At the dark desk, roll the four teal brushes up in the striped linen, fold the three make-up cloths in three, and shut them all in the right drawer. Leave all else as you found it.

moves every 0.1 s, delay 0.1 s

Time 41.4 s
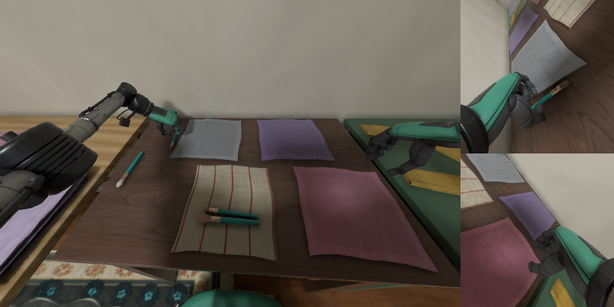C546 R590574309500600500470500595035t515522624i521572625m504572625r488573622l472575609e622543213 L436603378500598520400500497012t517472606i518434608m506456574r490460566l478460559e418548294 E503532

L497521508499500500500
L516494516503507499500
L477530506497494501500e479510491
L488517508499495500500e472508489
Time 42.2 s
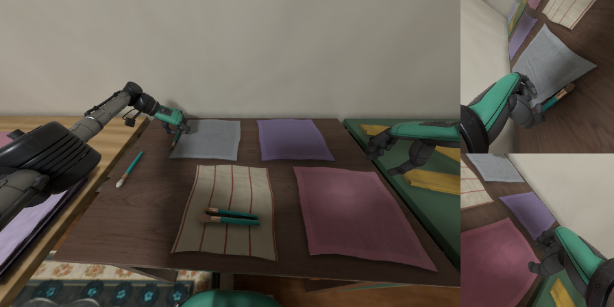C546 R590574309500600500470500595035t515522624i521572625m504572625r488573622l472575609e622543213 L437607377500598520400500500012t517472606i518434607m506456574r490460566l478460559e419548295 E503532

L514486517503506499500
L475524504496493501500
L515486517503507499500
L476525505497493502500
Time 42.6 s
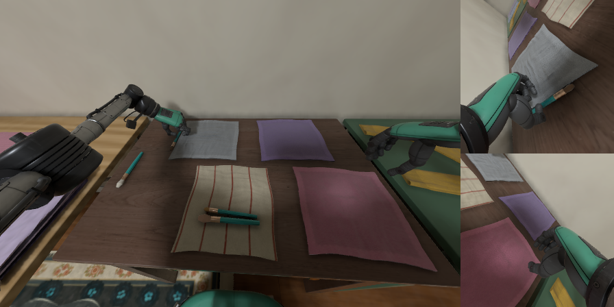C546 R590574309500600500470500595035t515522624i521572625m504572625r488573622l472575609e622543213 L437608378500598520400500499012t517472606i517434607m506457574r490460566l478460559e420549295 E503532

L514486517503507499500
L476524504496494501500e477508491
L516486517502507499500e502489503
L476526504496493502500e475510490
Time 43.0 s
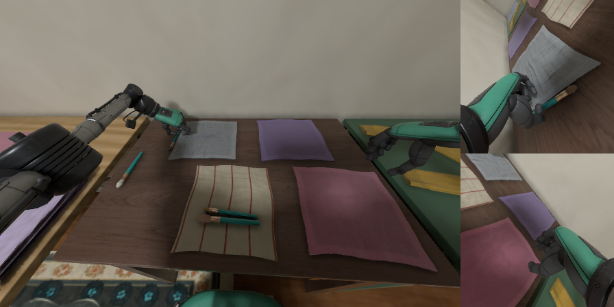C546 R590574309500600500470500595035t515522624i521572625m504572625r488573622l472575609e622543213 L437607378500598521400500499010t516470604i518434608m506457574r490460566l478460559e420549295 E503532

L516487517503506499500e499492502
L476525505497493501500e475511489
L516489517502506499500t501502503e501493502
L475525505496493501500
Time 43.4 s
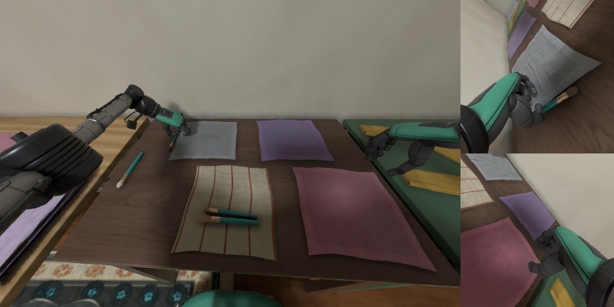C546 R590575309500600500470500595035t515522624i521572625m504572625r488573622l472575609e622543213 L437607378500598522400500499009t515469602i518434608m506457574r490460566l478460559e420549295 E503532

L515490517502507499500
L475526505497493501500
L515491517503506498500
L475526505496493501500
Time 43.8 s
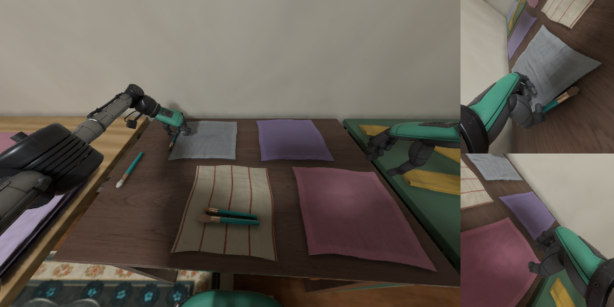C546 R590574309500600500470500595035t515522624i521572625m504572625r488573622l472575609e622543213 L437607378500598522400500499007t515467602i518434608m506457574r490460566l478460559e420549295 E503532

L514489517502507499500
L475525505496493501500e473510489
L515490517503506498500e497493501
L475528504496493501500e473512489
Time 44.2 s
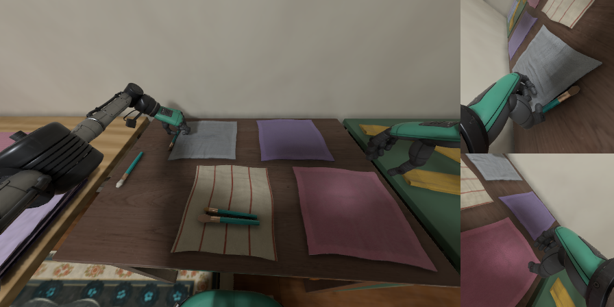C546 R590574309500600500470500595035t515522624i521572625m504572625r488573622l472575609e622543213 L437606378500598521400500499008t515468603i518434608m506457574r490460566l478460559e420548295 E503532

L515490516502507499500e501493500
L475527504496493501500e474512489
L515490517502506499500
L475526504496493501500t501500500i500501499
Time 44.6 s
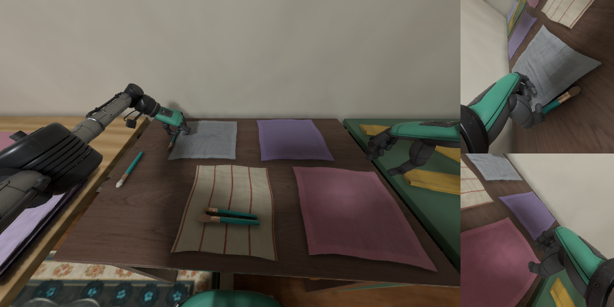C546 R590574309500600500470500595035t515522624i521572625m504572625r488573622l472575609e622543213 L437606378500598521400500499008t515468603i518434608m506457574r490460566l478460559e420548295 E503532

L515491516502506499500t501497502i500505500
L475526505497493501500
L514491517503506498500i500505500
L474526504496493501500t501498501i501506500
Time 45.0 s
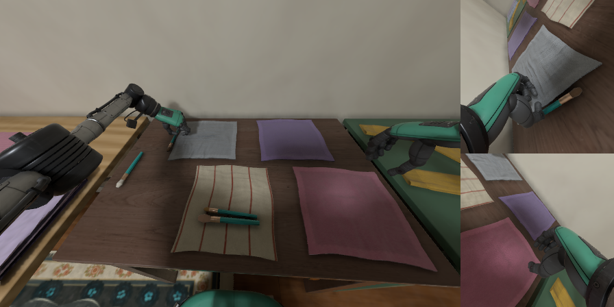C546 R590574309500600500470500595035t515522624i521572625m504572625r488573622l472575609e622543213 L438606378500598522400500499001t515463602i518438608m506457574r490460566l478460559e420549295 E503532

L514490516502506499500i501505500
L475525505496493501500t501499501i501505500e476509490
L514490517502506498500t501500502i501505500e501491502
L475527504496493501500t500497500i500505500e475510490
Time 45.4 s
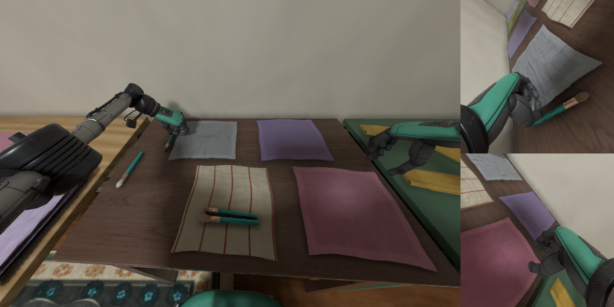C546 R590574309500600500470500595035t515522624i521572625m504572625r488573622l472575609e622543213 L437606378500598521400500499000t516462605i519444608m506457574r490460566l478460559e420549295 E503532

L514490516502507499500i500505499
L475526504496493501500t500496500i500505499
L515489516502506498500t501497500i501505498
L475526505496493501500t501496500
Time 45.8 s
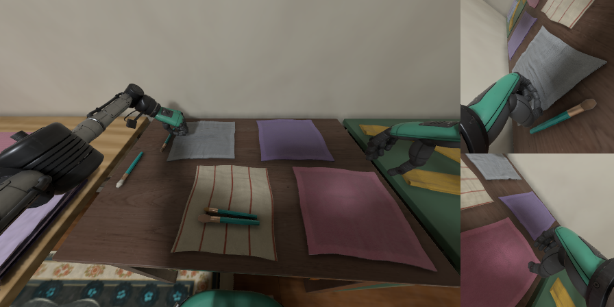C546 R590574309500600500470500595035t515522624i521572625m504572625r488573622l472575609e622543213 L437607378499598521400500499000t517461606i519449607m506457574r490460566l478460559e420548295 E503532

L514487517503507499500t501496500i500499500
L475526504497493501500t501495500
R497501502 L495505510500499500500
Lt501495499
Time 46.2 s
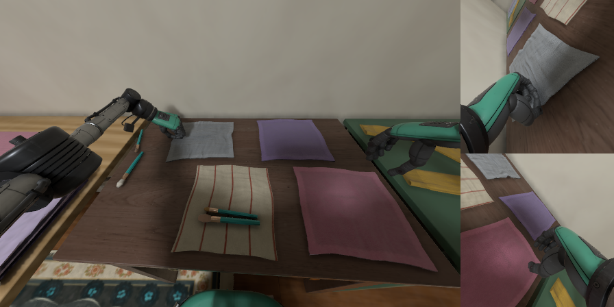C546 R590574309500600500470500595035t515522624i521572625m504572625r488573622l472575609e622543213 L438607378501598521400501499000t517459607i519448608m506456574r490460566l479460559e419550294 E503532

Lt501495499i500501500
Lt501498498i500503499
Lt501497497m500500497r500500498l500500498
L497505510t501496497i501505498r500500497
L497501510t501495497i501505497m500500497l501500497
L496497509i501504498m500500497r500500497
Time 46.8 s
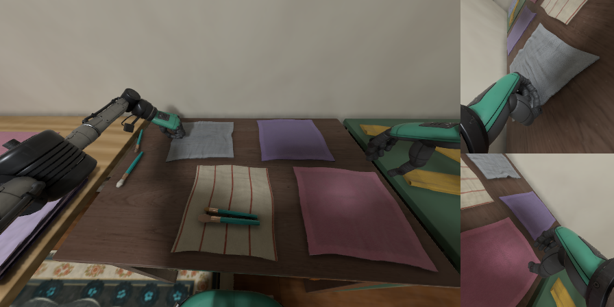C546 R590574308500600500470500595035t515522624i521572625m504572625r488573622l472575609e622543213 L438607378500598521400501499000t517458607i519448608m507456571r490460564l478460558e417551293 E503532

L496494509m500500497r500500497l501499498
L496493509m500500497l500500498
L498492509m500500497r500500497l500500498
L498492509m500500497l500500498
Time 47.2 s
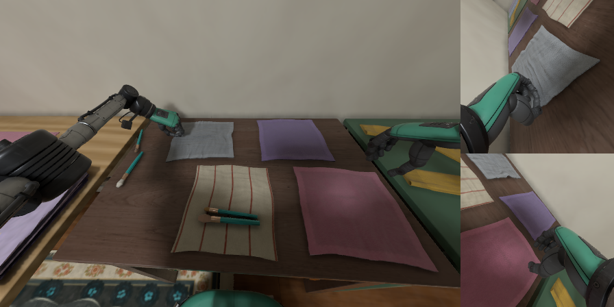C546 R590574308500600500470500595035t515522624i521572625m504572625r488573622l472575609e622543213 L437604378500598521400500499000t517458607i519448608m507456568r491460561l479460555e415550292 E503532

L497493508m500500497r499499498l500499498
L497493508m500499498
Ll500499499
L498500508t501497498i500503498m500500501r500499500
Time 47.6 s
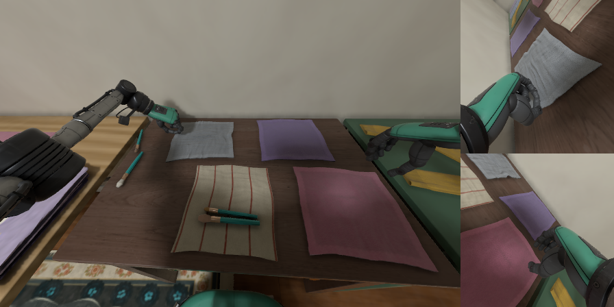C546 R590574308500600500470500595035t515522624i521572625m504572625r488573622l472575609e622543213 L437600378500598521400500498000t517458607i519448608m507456565r490459558l478459553e413549292 E503532

Li500502498m500500502r500499501l500500501
Li500502499
Lt501497498m500500502r500500501l501501502
Li501502499r500500501
Lt501498499
L498502507m500500501
hold
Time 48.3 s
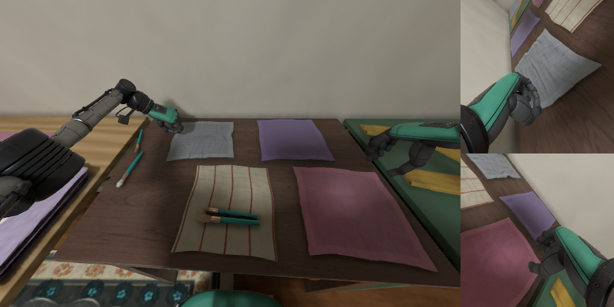C546 R590574308500600500470500595035t515522624i521572625m504572625r488573622l472575609e622543213 L437600378500598521400500498000t517458606i520447608m507456567r490458560l479460555e413549292 E503532

L497502507
Li500501499
hold
Lt500498498
B500505500
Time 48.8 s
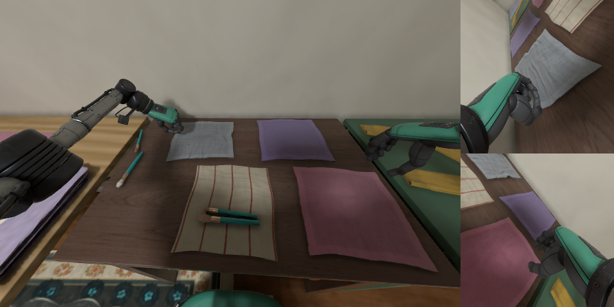C546 R590574308500600500470500595035t515522624i521572625m504572625r488573622l472575609e622543213 L437599377500598521400500498000t517458606i520447608m507456568r490458560l479460555e412549292 E503532

B502517500
Lt501499499 B503533499
B505546498
B505552498
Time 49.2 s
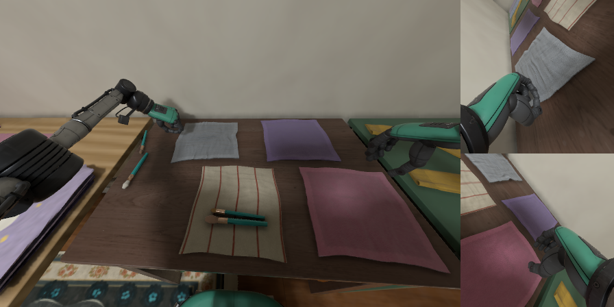C546 R590575308500600500470500595035t515522624i521572625m504572625r488573622l472575609e623543212 L437599377500598521400500499000t517458606i520447608m507456568r490458560l479460555e413549291 E503532

B506550495
L499495491500501500500 B504537497
L502486482
L506491486501501500500
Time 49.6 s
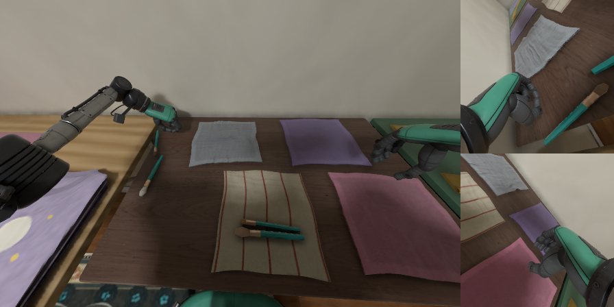C548 R590573303501600499470501595035t515522624i521572625m504572625r488573622l472575609e624546202 L437600372500598519400501498000t517459606i520447608m507456568r490458560l479460555e410550281 E503532

L508501495
hold
hold
R494497498
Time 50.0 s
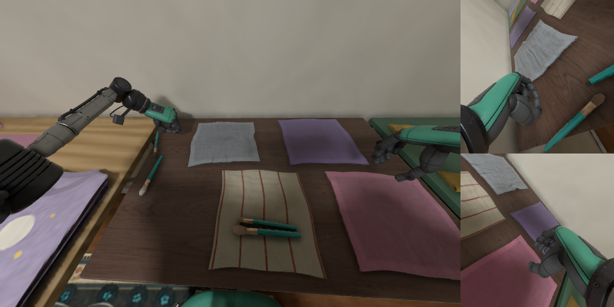C548 R590574302500600499470501595035t515522624i521572625m504572625r488573622l472575609e620546201 L437599371500598519400500499000t517459606i520447608m507456568r490458560l479460555e403550280 E503532

hold
Lt500498499
hold
hold
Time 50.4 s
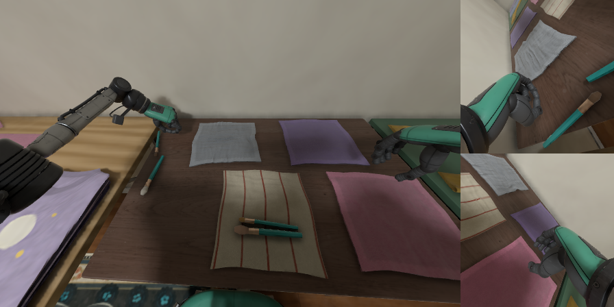C547 R590574302501600500470500595035t515522624i521572625m504572625r488573622l472575609e620546202 L437599371500598519400500499000t517459606i520447608m507456568r490458560l479460555e404550280 E503532

L499501497i500502499
R499500498 L497500496500499500500t501500499i500500499m500500501r500500501
L493501495500497499500t500506501i499494500m500501503r500500502l500500502
L488502492499495499500t500513501i498487501m500501505
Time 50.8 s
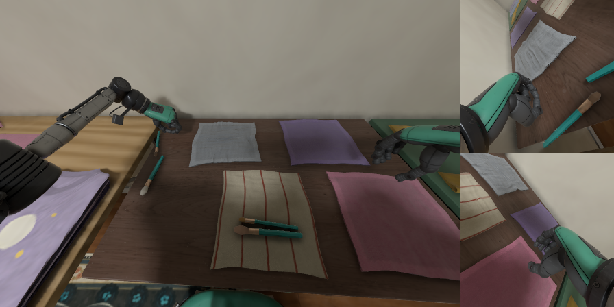C547 R590574302501600500470501595035t515522624i521572625m504572625r488573622l472575609e621546202 L437599371500598519400500498000t517459606i519446607m507456568r490458561l479460555e403550280 E503532

L483502490498493498500t500514501i498487501m500500505r500500502
L480502488498492498500r500500502l500500502
L478503487498491498500r500500502
L478503487498491498500r500500502
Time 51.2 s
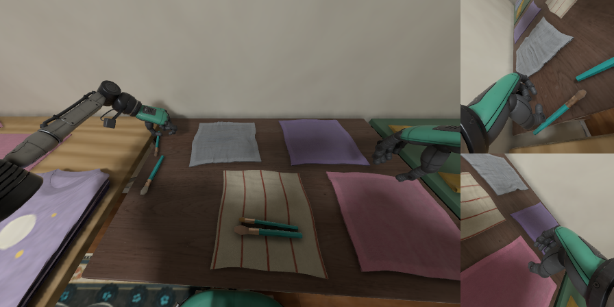C547 R590574302501600500470501595035t515522624i521572625m504572625r488573622l472575609e621546201 L430600367500598517401502488014t517473607i517433608m507456574r490459563l478460557e397552276 E503532

L480503488498491498500l500500501
L484503490498493498500t500499500i500501500r500501501l500501501
L488503492499495499500r500501501
L492502495499497499500
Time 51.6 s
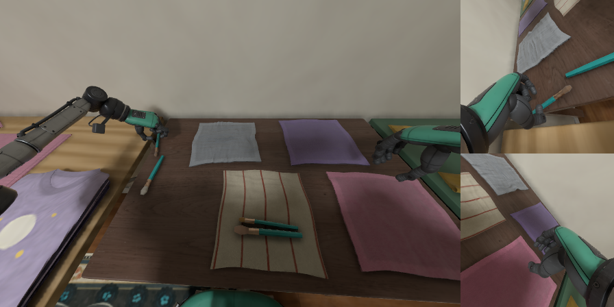C547 R590574302501600500470501595035t515522624i521572625m504572625r488573622l472575609e621546202 L423600363501599515403504477014t517473607i517433608m507456574r490459565l478460559e390553269 E503532

Ll501500501
Lr500500501
hold
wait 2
L499501498
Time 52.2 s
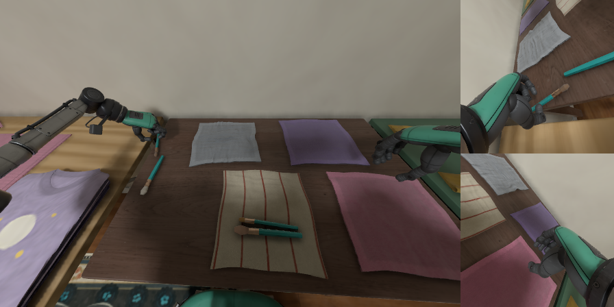C547 R590574302501600500470501595035t515522624i521572625m504572625r488573622l472575609e621546202 L422600362501599514403504475013t517472607i517433608m507456574r490459566l479461560e389553268 E503532

L499500497
hold
hold
hold
L499504498
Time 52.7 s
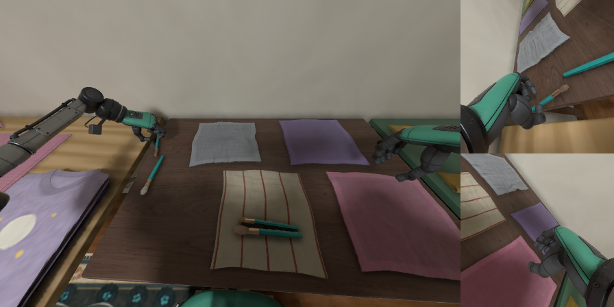C547 R590574302501600500470501595035t515522624i521572625m504572625r488573622l472575609e621546202 L422600362501599514403504475013t517472607i517433608m507456574r490459566l479461560e388553267 E503532

L499506498
L499509499
L499510499
L500512499
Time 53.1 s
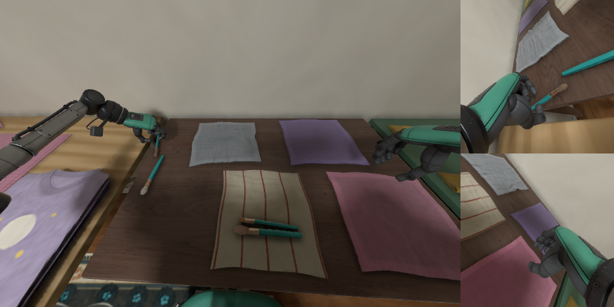C547 R590574302501600500470501595035t515522624i521572625m504572625r488573622l472575609e621546202 L422602362501599514403504475013t517472607i517433608m507456574r490459566l479461560e388554267 E503532

L500513499
L500512500
L499511500
L499508499
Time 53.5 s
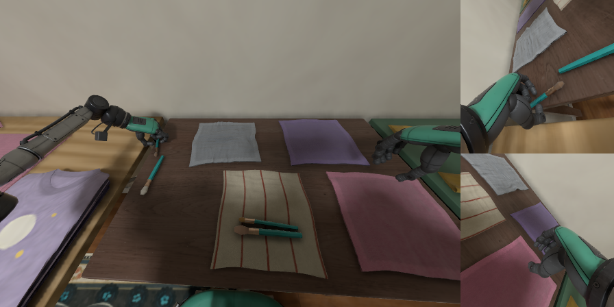C547 R590574302501600500470501595035t515522624i521572625m504572625r488573622l472575609e621546202 L422606362501599514403504475013t517472607i517433608m507456574r490459566l479461560e389555268 E503532

L499507498
Lt500501500
hold
R497500499
hold
Lt500502500
Lt500496500i500505500
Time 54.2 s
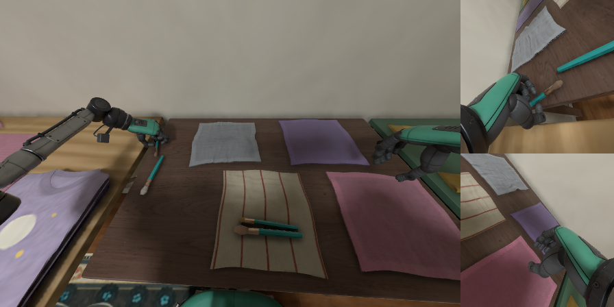C547 R590574302501600500470501595035t515522624i521572625m504572625r488573622l472575609e621546202 L422608362501599514403504475012t517472606i517434608m507456574r490459566l479461560e390556268 E503532

L498502499
hold
Lt500498500i500505500
Lt500498500i500505500
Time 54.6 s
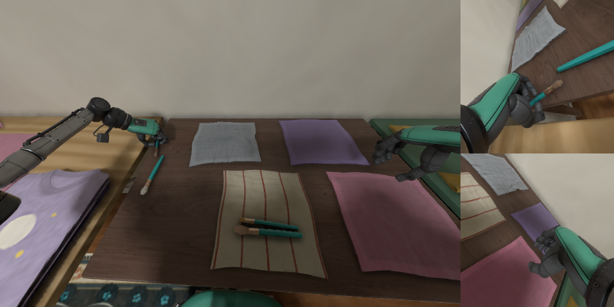C547 R590574302501600500470501595035t515522624i521572625m504572625r488573622l472575609e621546202 L422608362501599514403504475007t517468606i518438608m507456574r490459566l479461560e390556268 E503532

hold
Lt500497500i500505500
Lt500501500i500501500
Lt501499499i501502499m500500499r500500498l500500498
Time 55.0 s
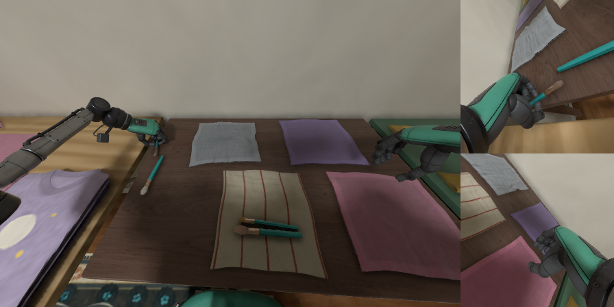C547 R590574302501600500470501595035t515522624i521572625m504572625r488573622l472575609e621546202 L422608362501599514403504475002t517467607i518443608m507456574r490459566l479461560e390556268 E503532

Lt501498498i501503498m500500497r500500497
Lt501496498i501504498l500500497
Lm500500497r500500497
Lt500497499m500500497r500500497l501500498
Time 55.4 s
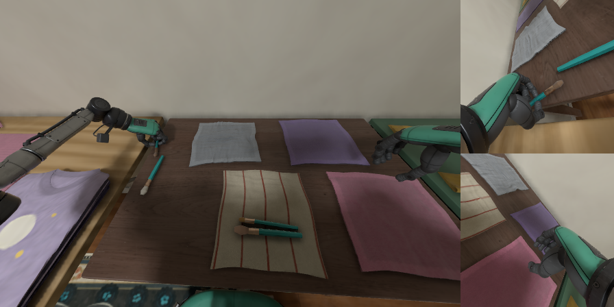C547 R590574302501600500470501595035t515522624i521572625m504572625r488573622l472575609e621546202 L422608362501599514403504475002t518466606i519443607m507456571r490459563l479461557e390556268 E503532

Lm500500497r500500497l501499498
Lm500500497r500500497l501499498
hold
Lm500500497r500499498l500500498
hold
